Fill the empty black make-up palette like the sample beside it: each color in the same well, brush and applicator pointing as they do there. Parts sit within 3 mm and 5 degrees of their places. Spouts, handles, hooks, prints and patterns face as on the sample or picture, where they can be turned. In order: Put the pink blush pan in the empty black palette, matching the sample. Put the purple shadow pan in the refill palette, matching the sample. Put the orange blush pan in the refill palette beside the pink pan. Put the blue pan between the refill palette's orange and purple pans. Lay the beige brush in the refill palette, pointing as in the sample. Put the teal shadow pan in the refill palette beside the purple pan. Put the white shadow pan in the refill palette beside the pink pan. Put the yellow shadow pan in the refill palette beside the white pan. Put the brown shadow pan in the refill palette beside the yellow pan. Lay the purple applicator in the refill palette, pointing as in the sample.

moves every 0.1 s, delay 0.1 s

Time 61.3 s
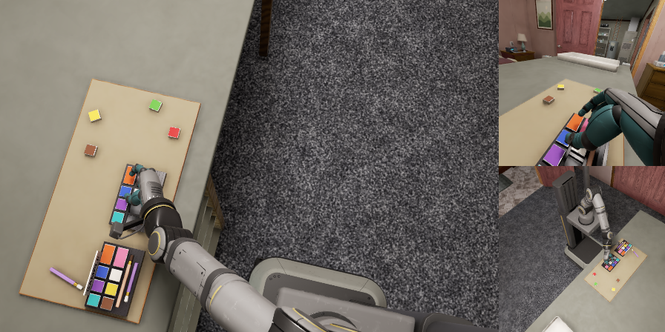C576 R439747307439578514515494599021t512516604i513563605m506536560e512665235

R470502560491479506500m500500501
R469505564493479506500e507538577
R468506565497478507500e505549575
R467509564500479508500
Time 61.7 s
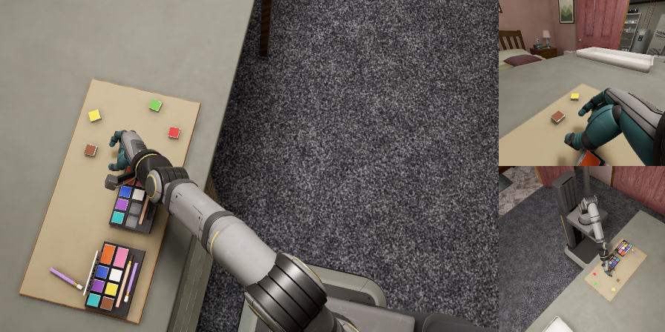C576 R429747323434575492493504600022t512515604i513563605m506536562e511673254

R471513557502481508500
R476516548503484508500
R484515533503489506500
R491513520
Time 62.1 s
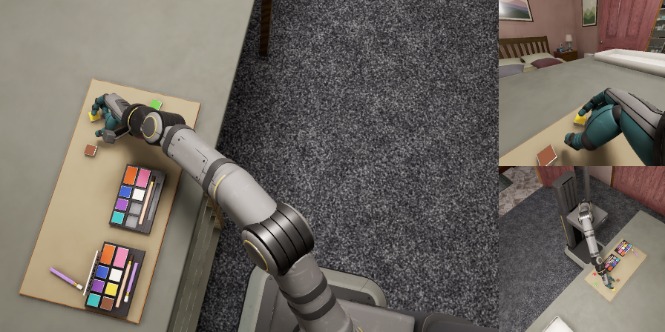C576 R419750341433570477471503596022t512515604i513563605m506536562e509691273

R496508509502497502500
hold
hold
hold
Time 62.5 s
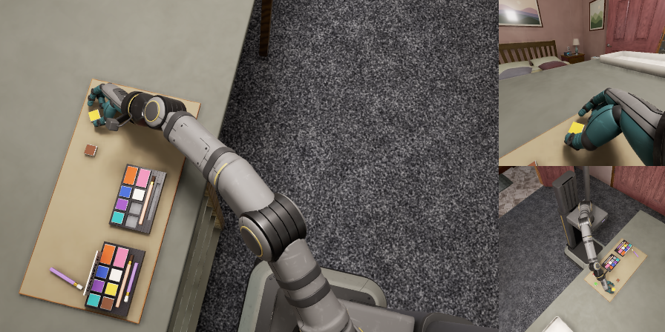C576 R417752346432569475466500594022t512515604i513563605m506536562e508700277

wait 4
R499501499
hold
hold
R500507500t500505500i500496500
R500512500
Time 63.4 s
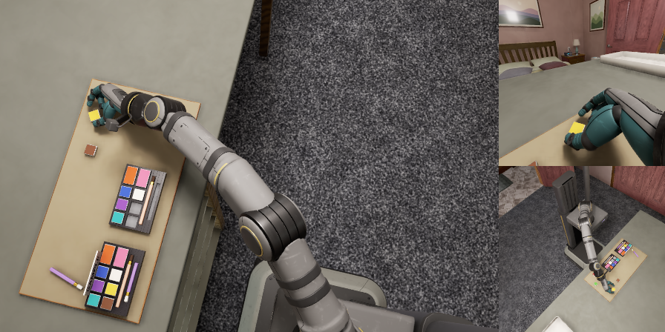C576 R417753346432569475465500594022t512515604i513563605m506536562e508700277

R500513501t500505500i500496500
Rt500504500i500496500
Rt500504500i500496500
Rt500504500i500496500
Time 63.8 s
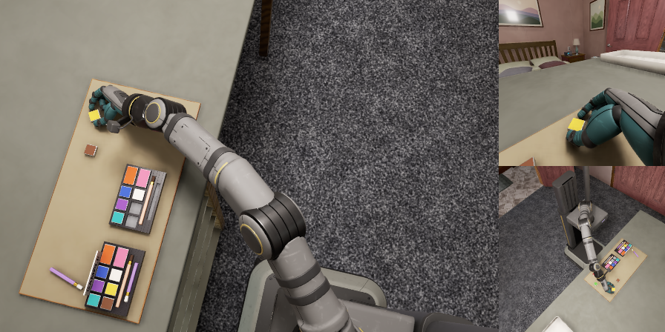C576 R417756346432569475465500594014t513521604i513558605m506536562e508702278

Rt500504500i500496500
R500500500t500504500i500496500
R500497499t500502499i500498499
R501493498500501500500t501505498i501495498m500500498
